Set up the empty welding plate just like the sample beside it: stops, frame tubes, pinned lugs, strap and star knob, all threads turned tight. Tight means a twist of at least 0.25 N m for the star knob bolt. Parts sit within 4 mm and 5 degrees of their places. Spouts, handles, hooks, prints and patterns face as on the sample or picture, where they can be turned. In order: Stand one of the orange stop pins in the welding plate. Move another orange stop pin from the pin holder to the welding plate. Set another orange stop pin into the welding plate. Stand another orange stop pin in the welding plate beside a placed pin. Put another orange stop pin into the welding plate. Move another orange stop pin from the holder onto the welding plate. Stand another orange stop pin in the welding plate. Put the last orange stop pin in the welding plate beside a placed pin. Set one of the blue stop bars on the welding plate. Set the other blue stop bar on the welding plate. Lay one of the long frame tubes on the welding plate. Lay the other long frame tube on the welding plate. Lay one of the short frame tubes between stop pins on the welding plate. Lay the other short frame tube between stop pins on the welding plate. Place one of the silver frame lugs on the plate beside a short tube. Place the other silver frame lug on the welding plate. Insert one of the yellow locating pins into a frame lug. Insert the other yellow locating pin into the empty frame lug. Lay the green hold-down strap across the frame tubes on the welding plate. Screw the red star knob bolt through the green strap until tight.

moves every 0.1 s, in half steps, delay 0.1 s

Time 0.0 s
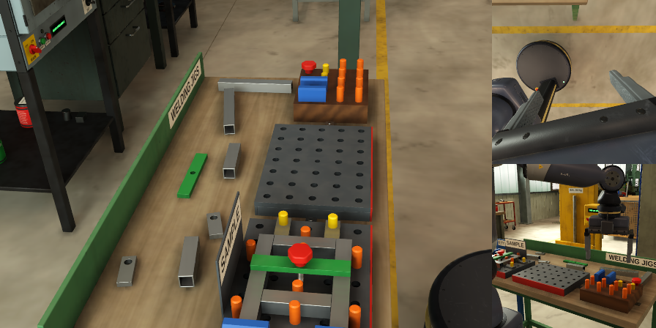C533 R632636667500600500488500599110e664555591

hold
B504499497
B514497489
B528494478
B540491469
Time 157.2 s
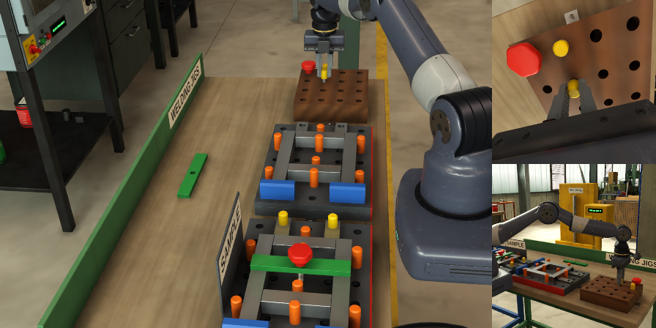C533 R543689659500600500599500483018e567607580

R494452472
R484470449
R476480427
R472488412
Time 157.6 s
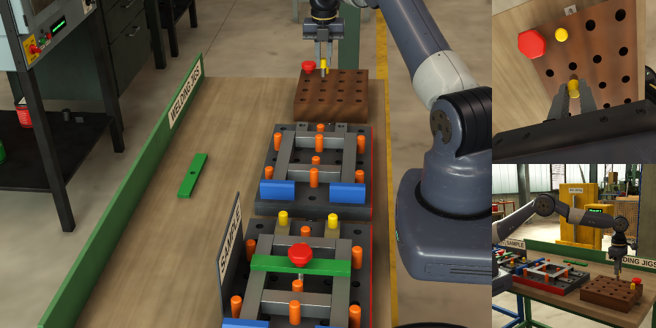C533 R540681651500600500599500483018e567595572

R468492403
R468496403
R468498403
R470498404
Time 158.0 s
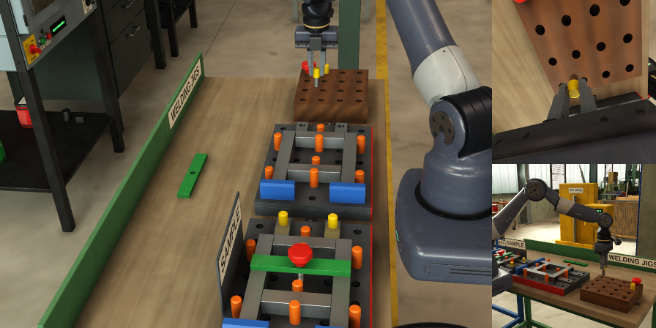C533 R534680634500600501599500483018e565583563

R469500405
R469506405
R470514408
R472520415
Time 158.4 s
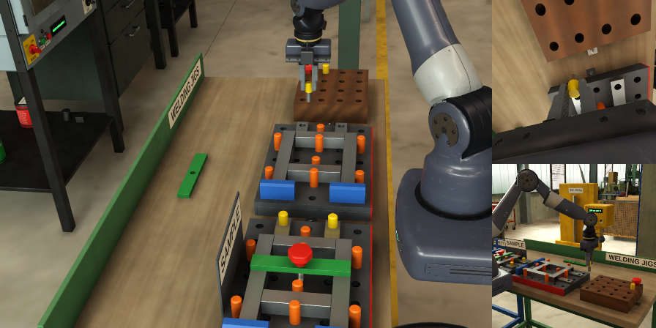C533 R526681610500600501599500483018e562573549

R482524440
R489524466
R496516488
R499504497
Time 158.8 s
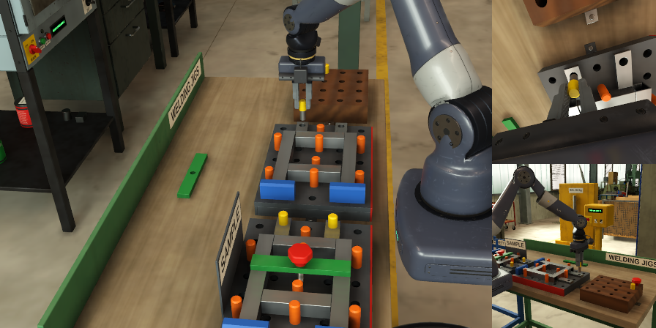C533 R522686599500600500599500483018e560572546

hold
hold
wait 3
R500500500
hold
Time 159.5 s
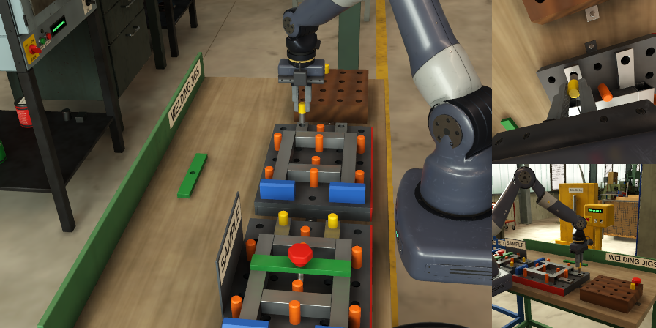C533 R522686599500600500599500483018e560572546

hold
hold
R503506499
R503514499
R501518498
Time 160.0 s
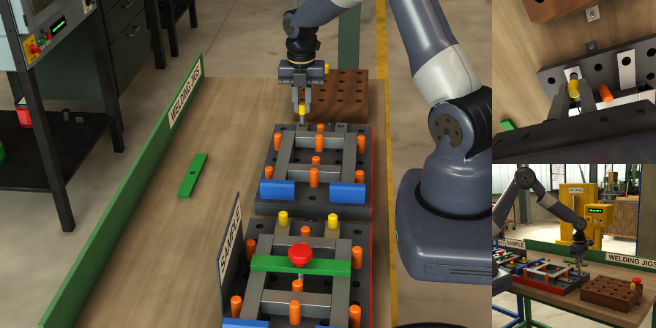C533 R522688599500600500599500483018e559573547

R501518498
R501518498
R501520498
R501522498
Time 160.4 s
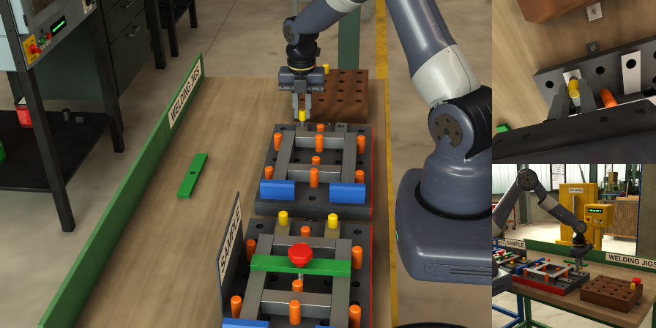C533 R522693599500600500599500483018e558575549

R500524500
R500514500
hold
R503500499
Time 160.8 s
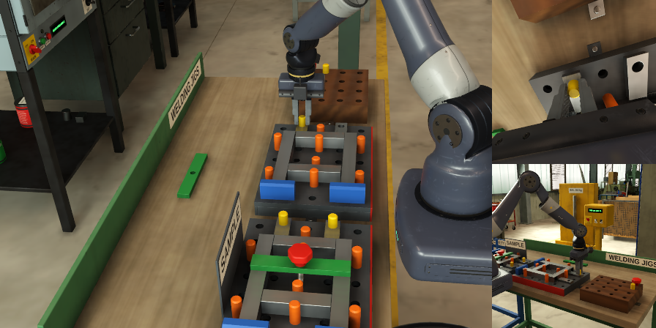C533 R522696599500600500599500483018e557576550

hold
R503500499500500500510
R501500498500500500506
hold
hold
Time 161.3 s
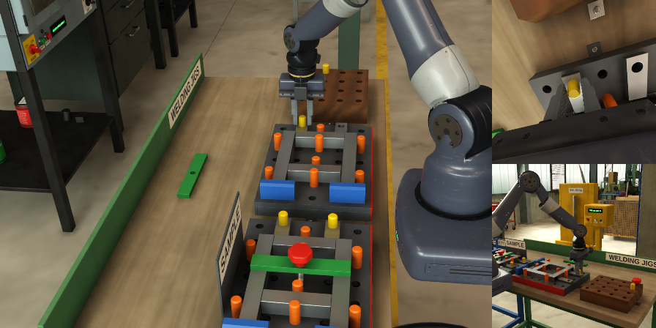C533 R522696599500600500599500483024e557576550

R500496500
R500484500
R501470498
R501452498
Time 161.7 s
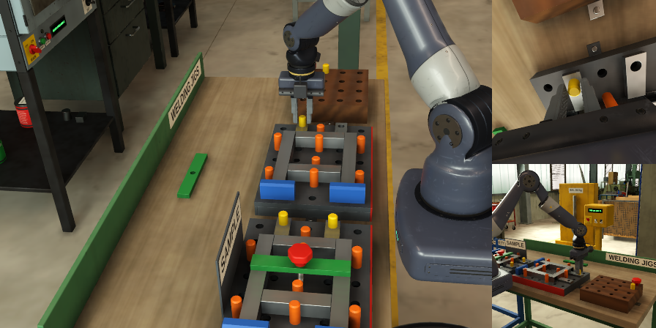C533 R522693599500600500599500483024e558575549

R501442498
R501450498
R501466498
R501482498
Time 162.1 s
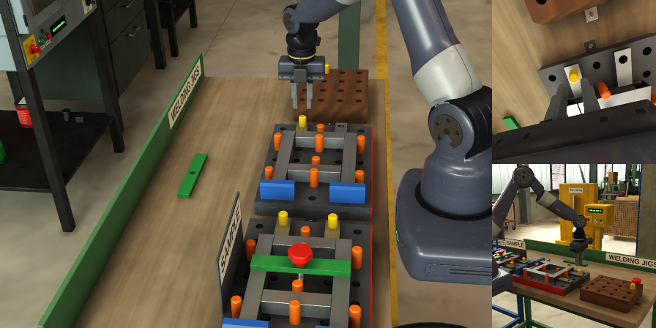C533 R522683599500600500599500483024e561570544

hold
hold
hold
B500496500
B500485500
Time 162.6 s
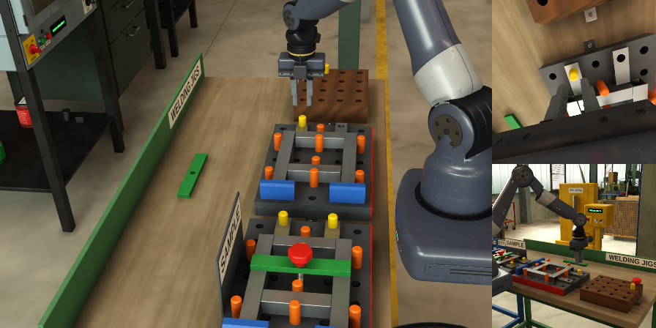C533 R522682599500600500599500483024e561570544

B500470500
B499457500
B499448500
B499445499
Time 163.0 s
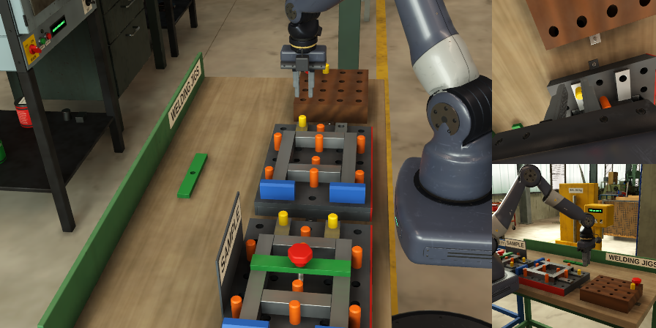C533 R525682616500600500599500483024e564570562

B500446499
B500455500
R499498497 B500466500
B499481500
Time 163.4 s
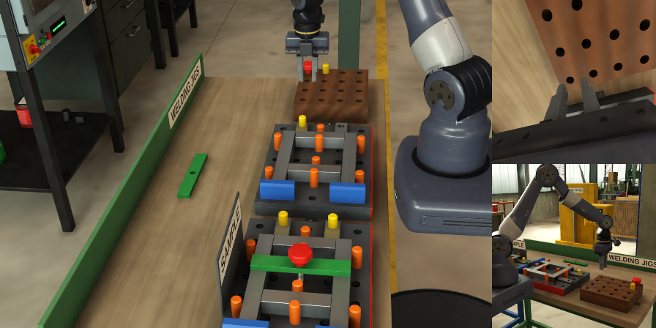C533 R529682636500600500599500483024e567570579

hold
hold
R501498498
hold
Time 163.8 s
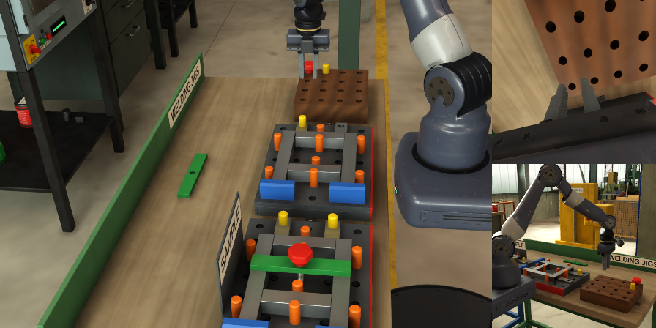C533 R529682638500600500599500483024e568570583

hold
hold
hold
R504490508500490500511
R510482518500476500500
